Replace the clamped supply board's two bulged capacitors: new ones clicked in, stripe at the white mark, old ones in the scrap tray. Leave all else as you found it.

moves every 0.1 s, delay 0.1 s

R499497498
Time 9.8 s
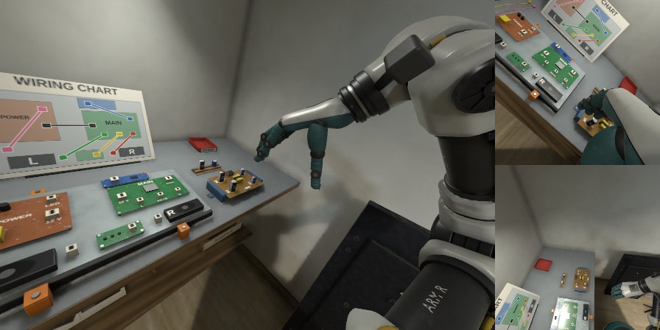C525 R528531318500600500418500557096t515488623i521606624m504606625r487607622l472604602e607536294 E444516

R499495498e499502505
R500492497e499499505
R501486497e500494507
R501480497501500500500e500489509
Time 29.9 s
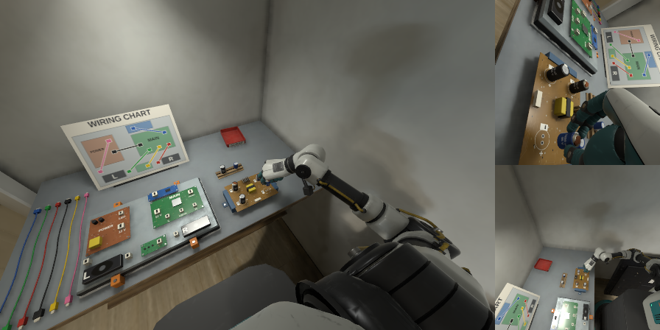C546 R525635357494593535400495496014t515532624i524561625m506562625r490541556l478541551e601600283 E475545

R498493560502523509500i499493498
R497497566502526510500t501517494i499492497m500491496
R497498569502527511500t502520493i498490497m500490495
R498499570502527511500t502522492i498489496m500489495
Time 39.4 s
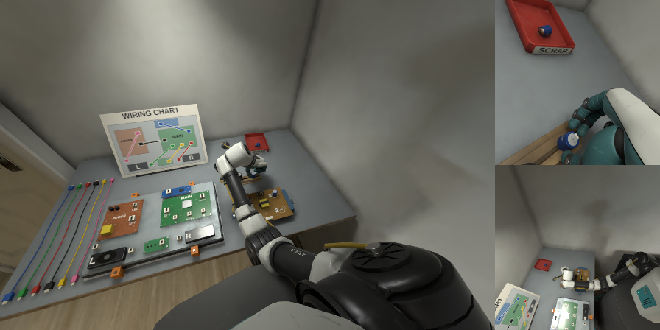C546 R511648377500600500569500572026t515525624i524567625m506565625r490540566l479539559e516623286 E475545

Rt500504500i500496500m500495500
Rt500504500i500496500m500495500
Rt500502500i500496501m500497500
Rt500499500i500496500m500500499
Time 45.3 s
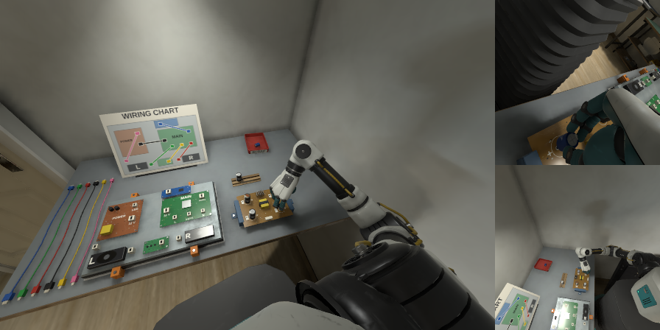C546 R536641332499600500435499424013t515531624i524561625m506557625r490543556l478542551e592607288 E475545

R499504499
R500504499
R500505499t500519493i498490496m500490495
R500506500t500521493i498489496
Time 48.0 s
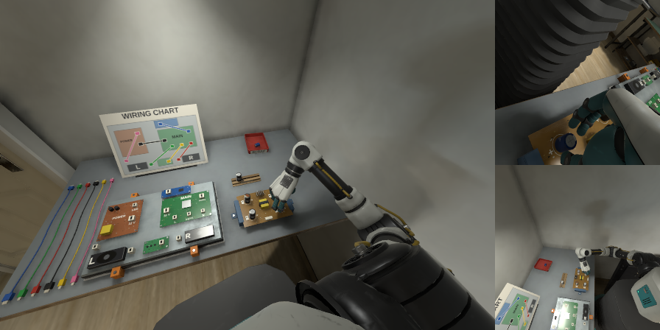C546 R536642332498600500435499424037t516520625i524573626m506572626r490542558l478540552e591607288 E475545

R483475503504514502500t500498500m500502500r500497504l500500502
R474480505506521504500r500498503l500500502
R465488507508529506500r500499503
R459495508509535508500r500500502
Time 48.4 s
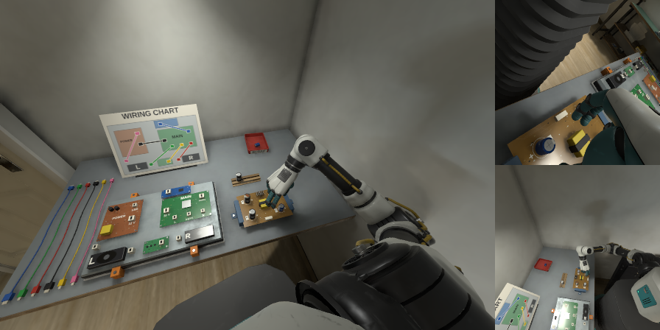C546 R529633334496600506421501439058t515510624i524583625m507583625r490539564l478539556e597601288 E475545

R455499509510538510500l500500502
R454499509510538512500r500501502
R457499508509535513500
R463499507508530512500l501500501
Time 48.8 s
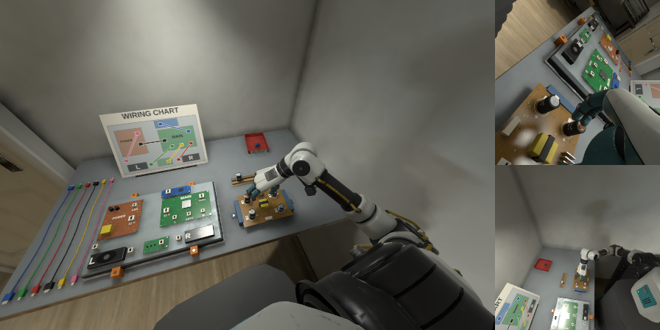C546 R513633338490597521402494481058t515510624i524583625m506583625r490540566l478539558e590613279 E475545

R472499505506523509500
R481499504504516506500
R490500502
R496500501501503501500
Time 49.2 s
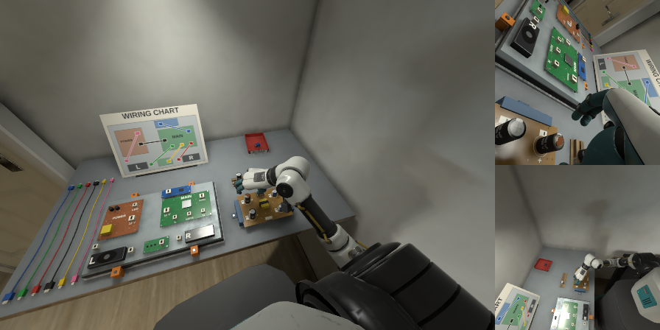C546 R504632340487594530402484507057t515510624i524583625m507583625r490541567l479539559e576626270 E475545

hold
hold
hold
R498501499t500505500i500495500m500495500
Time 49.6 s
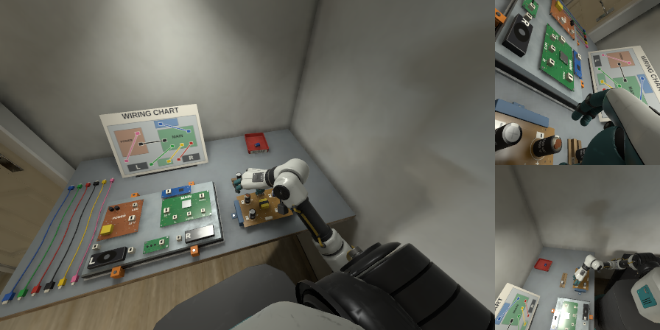C546 R504633341486594532402483509057t515510624i524583625m507583625r490541567l479539559e573627268 E475545

R498504499
R498509499t500505500i500495500m500495500
R499513499t500504500i500495500m500495500
R499515500t500504500i500495500m500495500
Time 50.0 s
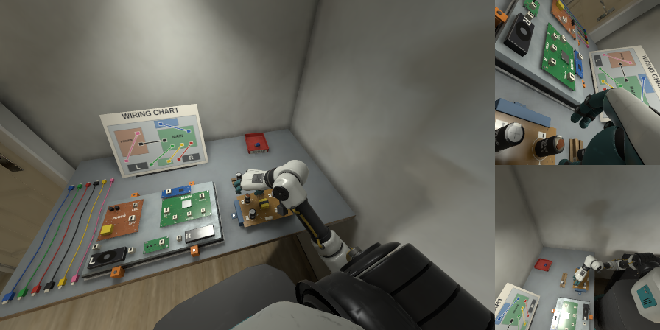C546 R504635341486594532402483509048t515515624i524578625m506578625r490541567l479539559e572628266 E475545

R499516500t500504500i500495500m500495500
R498514500t500504500i500495500m500495500
R498512499t500504500i500495500m500495500
R498508499t500504500i500495500m500495500
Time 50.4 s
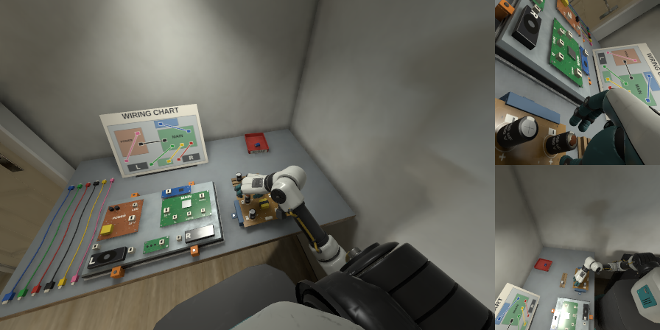C546 R504641341487594531402483509038t515519624i524572625m506572625r490541567l479539559e571630264 E475545

R499505500t500504500i500495500m500495500
R500502500t500504500i500495500m500495500
Rt500505500i500495500m500495500
R499499499t500505500i500495500m500495500
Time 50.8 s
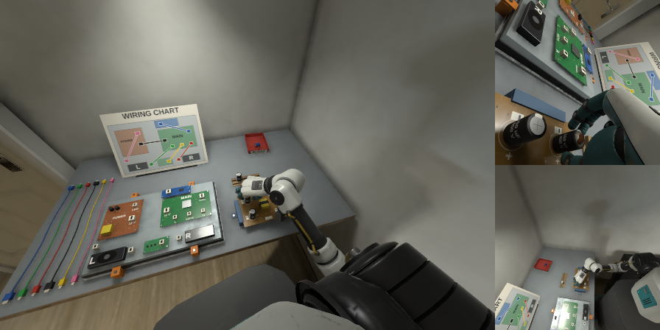C546 R504643341486594532402483509026t515524624i524565625m506566625r490541567l479539559e570630262 E475545

Rt500505500i500495500m500499500
Rt500505500i500500499
Rt500504499i499497499m500496499r500500499
Rt501513496i499493498m499491497r500500497l500500498
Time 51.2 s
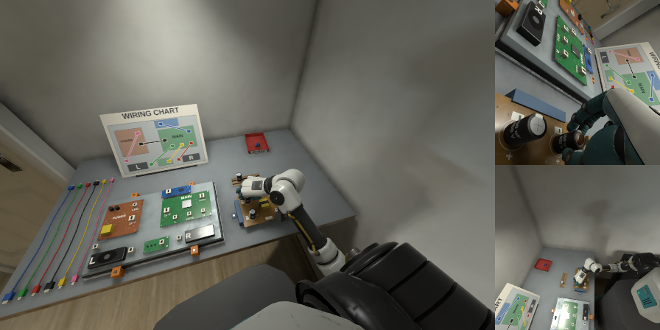C546 R504643341487594532402483509021t515528625i524563625m506565626r490541567l479539559e570630262 E475545

Rt502520493i498488497m499487495
Rr500500497l501500497
Rt502521493i498488496m500487495r500500497
Rm500488495r500500497l501501498
Rr500500497l500500498
Rr500500497l500500498
hold
R499497500t501521493r500501497l500501498
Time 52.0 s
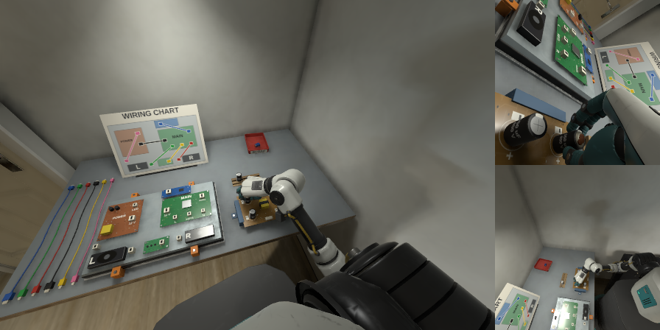C546 R504643341487594531402483509017t516530624i524561625m506563626r490540559l479539554e570630262 E475545

R499494500
R499489499
R499481501t501523492i498488496m500487494r499501498l500501499
R499473504501501501500l500501499
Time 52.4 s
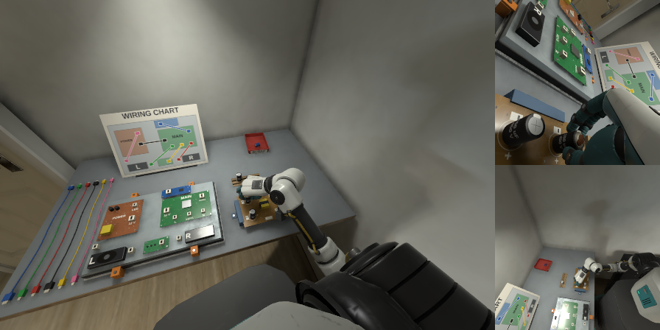C546 R503642340487594531402483509017t516530624i524561625m506563626r490541558l479540552e570630262 E475545

R500474513500504501500l500501499
R501476526500508502500t502524491r500501499
R502483543500512503500
R504490558501515504500
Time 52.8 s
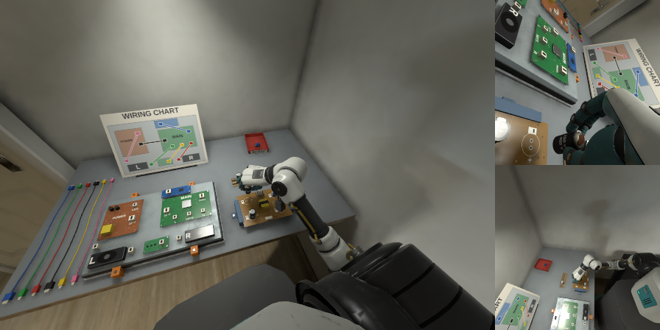C546 R504632347487594533403481516017t515529624i525560625m507562626r490542556l478542551e572628270 E475545

R505497568501518505500
R505500573501520506500
R505501573502520506500
R504501573502520507500
